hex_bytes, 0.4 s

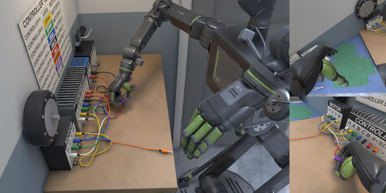R -109 739 866, 22 91 -36, -85 0 -52, 0, tips 17 36 104, 19 57 108, 7 45 63, -10 43 56, -22 42 51. L 128 402 365, 0 100 0, 97 0 26, 96, tips 15 12 123, 21 -106 124, 4 -106 125, -13 -107 122, -28 -104 102. Base. Camera 1634, -1 63 78, 100 2 0

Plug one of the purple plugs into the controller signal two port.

76D78664272E7C7CD3FFF8008008008008008008008008008008008008008008007FF8067FE800800800000800800800800800800800800800800800800800800800800800800
